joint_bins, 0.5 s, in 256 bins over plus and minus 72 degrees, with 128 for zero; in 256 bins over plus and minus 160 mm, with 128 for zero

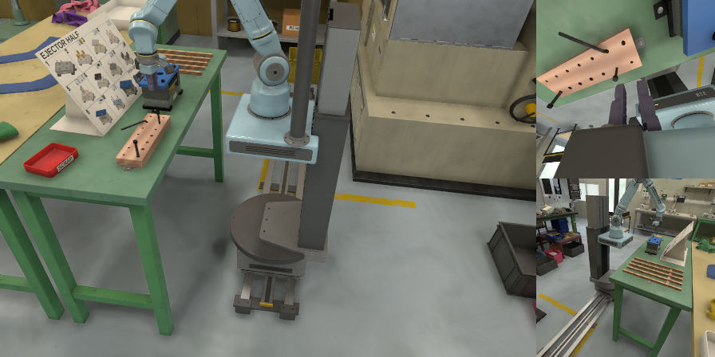R joints -20 21 1 121 -12 45 21, 446 146 973, 0 0 -100, -19 -98 0, 15. Torso joints 515. Base. Camera -92 1323 1597, 8 -77 -63, -99 -14 4

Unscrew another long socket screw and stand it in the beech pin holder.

149 127 124 132 133 124 109 53 128 128 128 128
